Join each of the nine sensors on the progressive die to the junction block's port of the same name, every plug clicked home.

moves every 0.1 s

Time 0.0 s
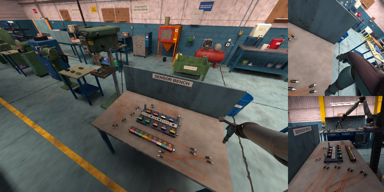C540 R634647325500600500569500572096t515488623i521606624m504606625r487607622l472604602e572541250 E544540

R500499498
B501503501
B503510505
B505520509
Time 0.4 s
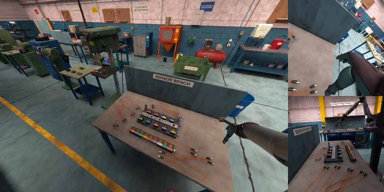C540 R634647325500600500569500572096t515488623i521606624m504606625r487607622l472604602e571541250 E544540

R498500502 B508530514
B511540518
B513548522
B514555525
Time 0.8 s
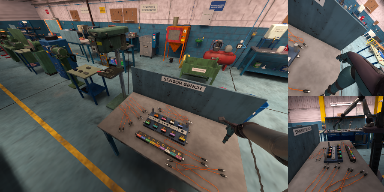C540 R634647325500600500569500572096t515488623i521606624m504606625r487607622l472604602e572541250 E544540

B515560528
B516564530
B516566531
B517567531
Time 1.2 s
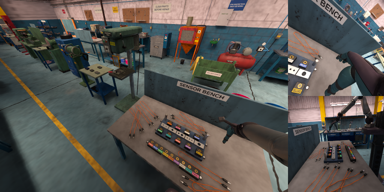C541 R634647325500600500569500572096t515488623i521606624m504606625r487607622l472604602e574541246 E544540

B517566531
B516564530
B515560528
B514554525
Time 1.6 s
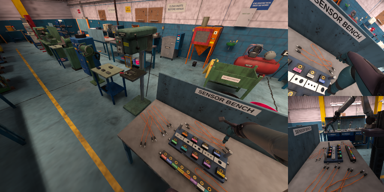C541 R634647324500600500569500572096t515488623i521606624m504606625r487607622l472604602e572541249 E544540

B512547522
B510539518
B508530514
B506521510
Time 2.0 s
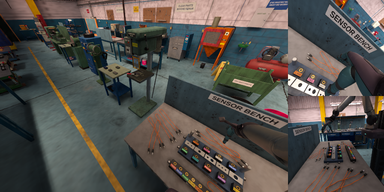C541 R634647324500600500569500572096t515488623i521606624m504606625r487607622l472604602e573541247 E544540

B503511505
hold
hold
hold
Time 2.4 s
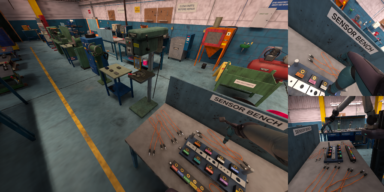C540 R634647324500600500569500572096t515488623i521606624m504606625r487607622l472604602e572541250 E544540

hold
hold
hold
hold
hold
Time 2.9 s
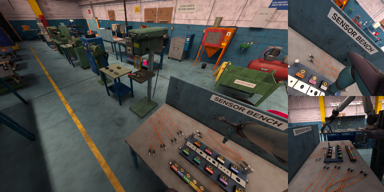C540 R634647325500600500569500572096t515488623i521606624m504606625r487607622l472604602e572541250 E544540

R500500498
R500504499e500505500
R500511499e500512501
R500520499e501520501
R500528498e502525502
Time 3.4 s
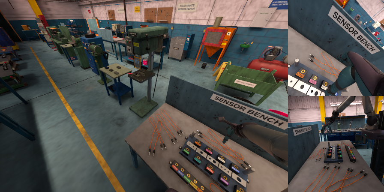C540 R634648325500600500569500572096t515488623i521606624m504606625r487607622l472604602e572541250 E544540

R500530498e502527502
R500530498e501528502
R500527499e500527501
R499526499e500527501
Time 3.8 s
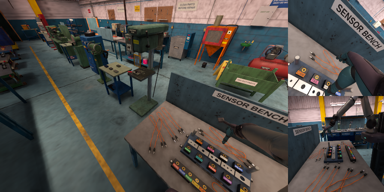C540 R634649325500600500569500572096t515488623i521606624m504606625r487607622l472604602e573541251 E544540

R499524499e500526500
R500525498e500526500
R500525498e500526500
R500524498e500526499
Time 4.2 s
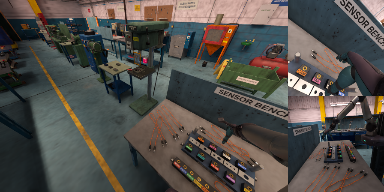C540 R634649325500600500569500572096t515488623i521606624m504606625r487607622l472604602e573541251 E544540

R500518499e498525497
R500510499
hold
hold
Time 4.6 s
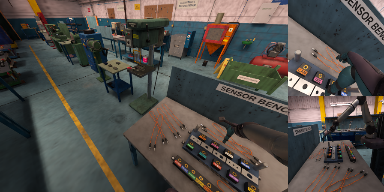C541 R634647325500600500569500572096t515488623i521606624m504606625r487607622l472604602e572541250 E544540

hold
hold
E492503
E469512
E435525
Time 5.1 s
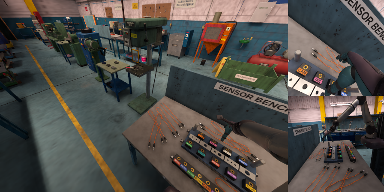C541 R631647330500600500567500574096t515488623i521606624m504606625r487607622l472604602e571541252 E542541

E402538
E381547
E376549
E390544
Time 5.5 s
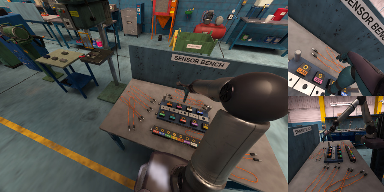C551 R573643377500600500528500596096t515488623i521606624m504606625r487607622l472604602e553537282 E516551

E419532
hold
hold
hold
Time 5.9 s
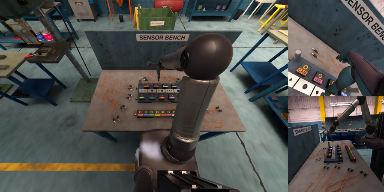C558 R530641393500600500501500600096t515488623i521606624m504606625r487607622l472604602e536534296 E500557

hold
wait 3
Rm500499500
Ri498500500m500488501r500494501l500499500
Ri496500500m500457488r500467498l502482507
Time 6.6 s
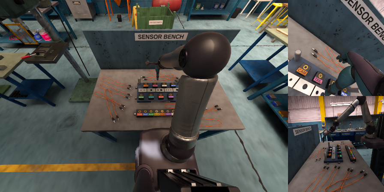C558 R529641393500600500500500600096t515488623i520606624m504599626r487603622l472603603e536534296 E500557

Ri495500500m502442464r502438474l505451500
Rm502456455r502445453l507438474
Ri498500500m502480465r503469452l505456455
Rl503484459
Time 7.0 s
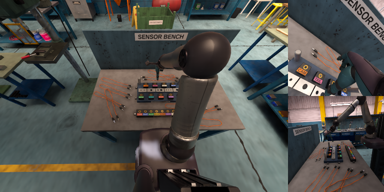C558 R529641393500600500500500600072t515488623i516604624m506544580r490540575l478538572e536534296 E500557

Rm500498493r500499491l500499479
Rm500500495r500500498
R504497497500500499500t500510501i500490501m500500497r500501496l501500498
R511492494500500498500t500512501i500489501
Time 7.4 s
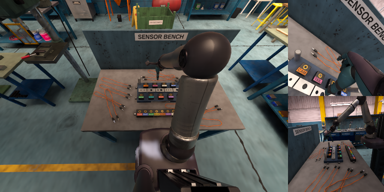C558 R529641393500600500500500600068t515490624i515603625m506544574r490540569l478538560e536534296 E500557

R521488488500500495500t500514501i500486501
R535489482500501493500t500512500i500487500
R546492476500501491500t500513500i500487500
R555496473500501490500t500513500i500488500
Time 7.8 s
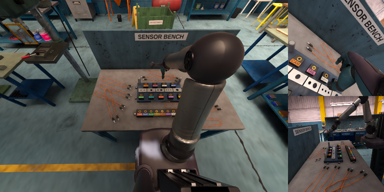C558 R539637388507600500501500600042t515507624i516584625m506544574r490540567l479539560e537532290 E500557

R560498471500500489500t500512500i500488500
R561500469500500488500t500510500i500488500
R562500468500500488500t500509500i500488500
R562500469500501488500t500509500i500495500
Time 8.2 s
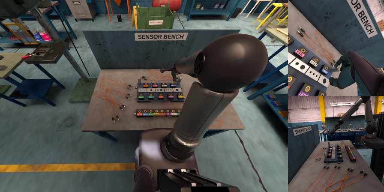C558 R562637377522598500501500600019t515522624i516568625m506543574r490540567l479539560e540530284 E500557

R562500469499501488500t500508500i499495500
R562500469499501488500t500503499i500495499r500500499l500500499
R562500469500501488500t501516495i502479494m500500498r500500497l500501498
R562500469500500488500t500506499i500494499m500500499r500500499l500501500
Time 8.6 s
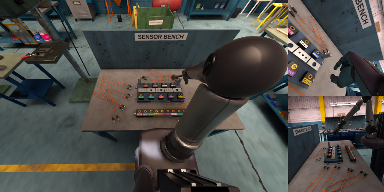C558 R583637367535594499502500600001t516534622i517555623m506543573r490540565l479539559e543528279 E500557

R561501469500500488500t501518495i502485495m500500498r500500498l500501499
R561500469500500488500t499493502i498511503m500500501r500500501l500500501
R561502469500501488500
R561506469500501488500
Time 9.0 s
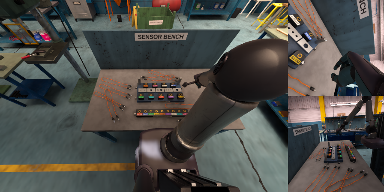C558 R604637357548588499502500600007t515531623i515562625m506543574r490540566l478539559e547528277 E500557

R559516471499501488500
R554529473499501488500t500499501
R545542478499501488500
R534553483500500488500
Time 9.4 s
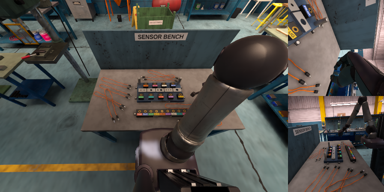C558 R620645350558582498503500600010t515529624i515564625m506544574r490540566l478539559e552531287 E500557

R525560487500500488500
R518563489500501488500
R513560491500501489500
R509553493500501491500
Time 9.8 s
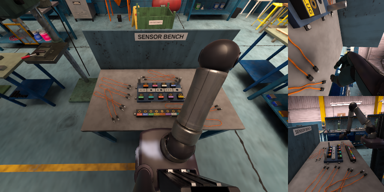C558 R628668345569573497504500600010t515529625i515564625m506544574r490540566l478539559e558546311 E500557

R506542495500500493500
R503532497
R501522498
R500512499
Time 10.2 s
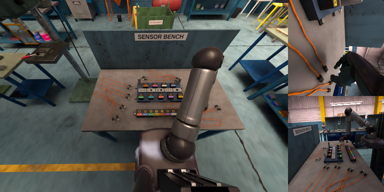C558 R630678344572569497504500600010t515529625i515564625m506544574r490540566l478539559e561558324 E500557

R500505499
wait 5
R500499499
hold
hold
R499505499500500501500
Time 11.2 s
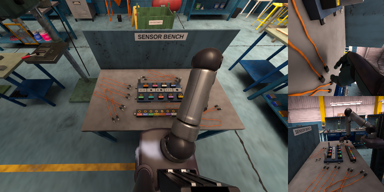C558 R630679345572569497504500600010t515529625i515564625m506544574r490540566l478539559e562560325 E500557

R498511500500499502500
R499516500
R501517500500498502500
R502515499
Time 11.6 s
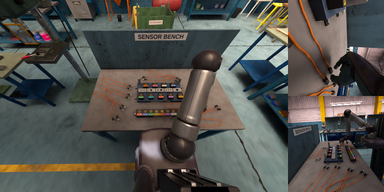C558 R629684345571571498503500600010t515529625i515564625m506544574r490540566l478539559e564563326 E500557

R502511499
R501507499
hold
hold
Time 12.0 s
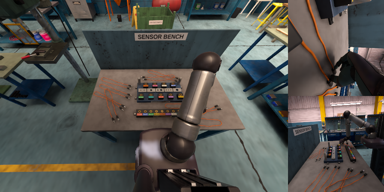C558 R630687345570571499502500600010t515529625i515564625m506544574r490540566l478539559e566566328 E500557

hold
hold
Rt500506500i500496500
hold
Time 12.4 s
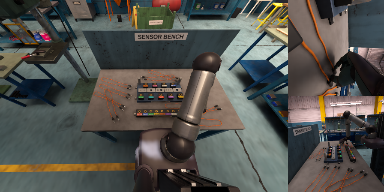C558 R630687345570571499502500600010t515529625i515564625m506544574r490540566l478539559e566566328 E500557

Rt500506500i500496500
Rt501505500i501495500
Rt501504499i501496499
Rt501509497i501491497m500500498r500500498l501500498
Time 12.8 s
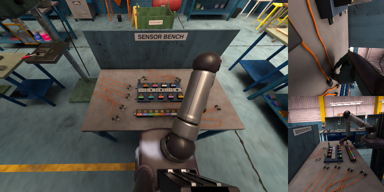C558 R630687345570571499502500600003t515534625i516561626m506543574r490540566l478539559e566566328 E500557

Rt501515494i502486494m500500497r500500497
Rt501512496i502489496m500500497l501500497
Rt501507498i501494498m500500497r500500497
Rm500500497r500500497l501500498
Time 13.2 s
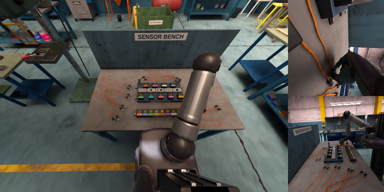C558 R630687345570571499502500600002t515535624i516560625m506544571r490540563l479539557e566566328 E500557

Rm500500497l500500498
Rm500500497r500500497l500500498
hold
Rm500500497r500501497l500501498
R500498499
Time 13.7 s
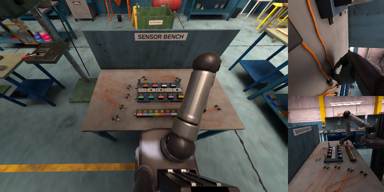C558 R630687345570571499502500600002t515535624i516560625m506544566r490540559l478540553e566566328 E500557

R500495499
R500492499m500501498r500501499l500501499
R500489499
R500487499
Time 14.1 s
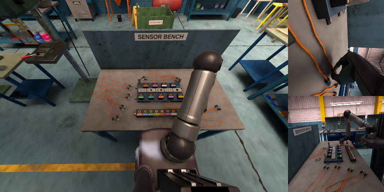C558 R630684345570571499502500600003t515535624i516560625m506545564r490541557l478541552e565564327 E500557

R500486499r500501499
R500487499
hold
hold
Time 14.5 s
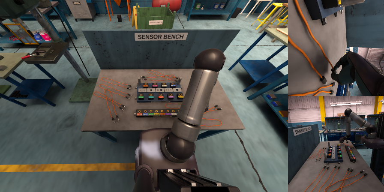C558 R630681345570571499502500600003t515535624i516560625m506545564r490542557l478541552e564560324 E500557

hold
hold
R499488500501500501500
R498477500502500503500
R496466499505500507500
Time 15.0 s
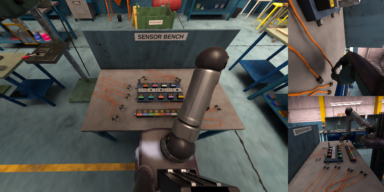C558 R630676345569572500502499600003t515535624i516560625m506545564r490542557l478541552e563557322 E500557

R495461499508499512500
R493456499511499517500
R493452500512498519500
R491449500513497520500t501509497i501492497
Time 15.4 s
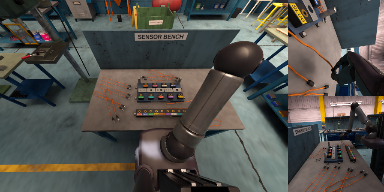C558 R627662346554583510502487599003t515535624i516560625m506545564r490542557l478541552e566543304 E500557

R490448501512496520500t501511497i502490497m500500499r499501499l500500499
R486449501511495521500t501512496i502488496
R481451502510494522500t501514495i502487496
R473457504509494522500t501515495i502485495
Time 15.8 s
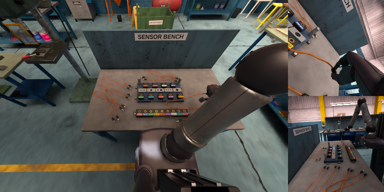C558 R621646348532592524501474597002t515536624i516560625m506545563r489543556l478541551e565533284 E500557

R465464507508493523500t502516494i503484494
R457474510506493523500
R452483512504492523500t502514495i502486495
R448491513501492523500t502512496i501488496l501501500
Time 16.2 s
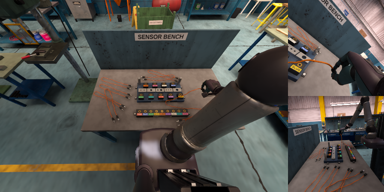C558 R606637351505595532501468595002t515536624i516560625m506545563r489543556l478541551e560530277 E500557

R447496513500492524500t501507498i500493498
R447498514497492524500t501506498i500494498
R448500514496492523500
R449501515494493522500l500499500
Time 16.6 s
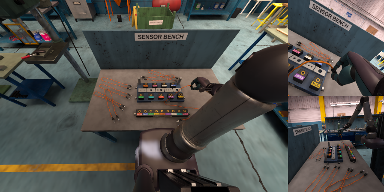C558 R587637356477593528500471596003t515535624i516560625m506545563r489543556l478542551e559530278 E500557

R450504514492494522500
R452508514491494522500
R455514513490495522500
R462524512489496522500
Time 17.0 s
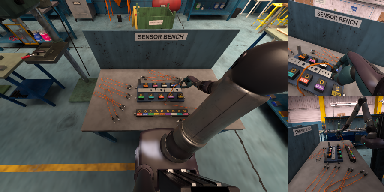C558 R570640361453586516500481598003t515535624i516560625m506545563r489543556l478541551e561532284 E500557

R470533510488496521500e529522535
R480540507488497520500
R487542504489498518500
R493540502491499515500
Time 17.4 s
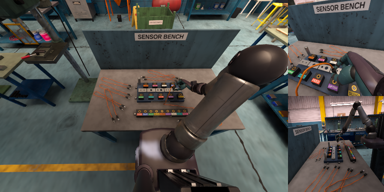C558 R562653363434575503499495600003t515535624i516560625m506545563r489543556l478541551e571541296 E500557

R495537501493500511500
R497531500496500506500
R499524499
R500514499
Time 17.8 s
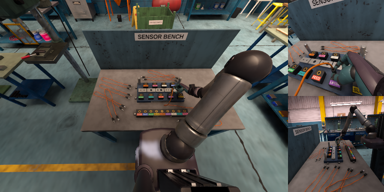C558 R561663363428569499499500600003t515535624i516560625m506545563r489543556l478541551e579550304 E500557

hold
hold
R499500499
hold
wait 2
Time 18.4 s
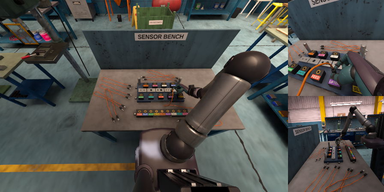C558 R561664363428570499499500600003t515535624i516560625m506545563r489543556l478541551e580551305 E500557

R500502499499500501500
R501504500499500503500
R501506500
R501505500
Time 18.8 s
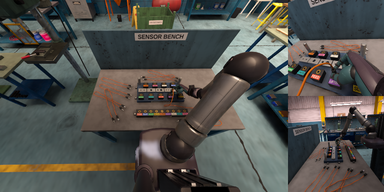C558 R561665363427568499499501600003t515535624i516560625m506545563r489543556l478541551e581552306 E500557

R500504499
R499504499
R499504499501500500500
R500503499502500500500
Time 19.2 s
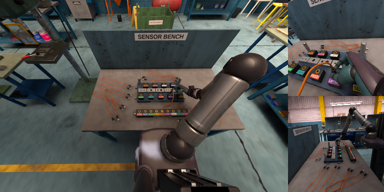C558 R561666363426568499499501600003t515535624i516560625m506545563r489543556l478541551e582553307 E500557

R500503498503500500500t501508498i501493498m500500501
R500504498504500500500t501510497i501491497
Rt501512497i502490497m501500500
Rt500513496i502488496m500500499
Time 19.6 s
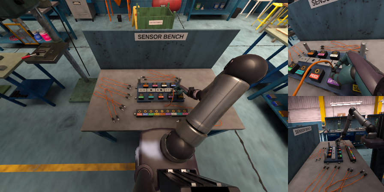C558 R561667363426568501499497600002t517535624i516560625m507545563r489543556l478541551e583555307 E500557

Rt499514495i502486495
Rt499516494i502484494
Rl501501500
hold
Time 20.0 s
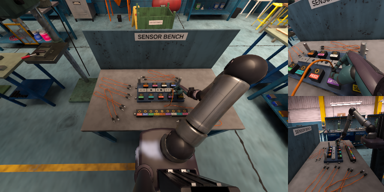C558 R561667363426567502499496600002t517536624i516560625m507545563r489543556l478542551e584555307 E500557

R499502498501500500500t500522491i504477490
R499504497503500500500t501525489i505475488
R500505496505500500500i504474488
R500506496507500499500t500525489
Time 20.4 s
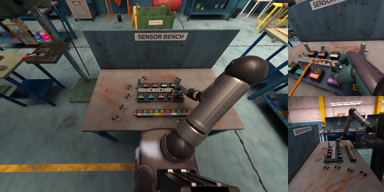C558 R561668363426567504499494600001t517536624i517560625m506545563r489543556l478542551e585556307 E500557

R500507496507500499500
R499508496507500499500t500525489
R499507497505500500500
hold
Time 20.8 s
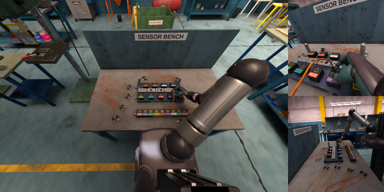C558 R561669363426567509499485599001t517536624i516560625m506545562r489543556l478542551e588558307 E500557

hold
hold
R499502499496500499500
R500500499492500499500
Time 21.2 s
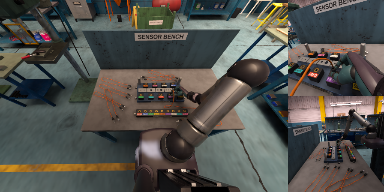C558 R561669363426567509499486599001t517536624i516560625m506545562r489543556l478542551e588558307 E500557

R500499500489500499500t498525489
R500498500490500500500
R500498499493500500500
hold
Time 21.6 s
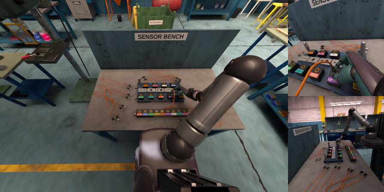C558 R561668362426567502499497600001t515536624i516560625m506545562r489543556l478542551e584556307 E500557

Rt500522491i504477490
Rt501524490i505475489
Rt501525489i504474488
hold
